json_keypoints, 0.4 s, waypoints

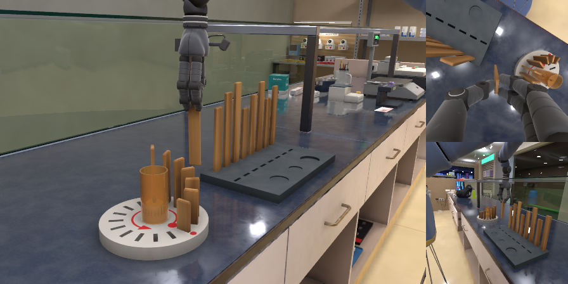R 730 37 244, -2 5 -100, -27 96 5, 3, tips 0 -14 176, 15 12 178, -15 11 178. Base. Camera 222 863 423, 46 -84 -28, -87 -49 2
{"arm": {"points": [732.5, 31.1, 364.1, 733.6, 25.7, 243.6, 727.3, 47.8, 244.8], "thumb": [0.0, -13.7, 176.4], "index": [15.2, 12.1, 177.6], "middle": [-15.2, 11.4, 177.9]}, "base": [0.0, 0.0, 0.000]}

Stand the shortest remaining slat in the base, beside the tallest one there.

{"arm": {"points": [780.3, 133.5, 357.5, 780.9, 130.5, 237.2, 784.1, 150.2, 238.3], "thumb": [0.0, -2.3, 171.4], "index": [15.2, 4.7, 174.5], "middle": [-15.2, 2.4, 174.2]}, "base": [0.0, -0.1, 0.000]}
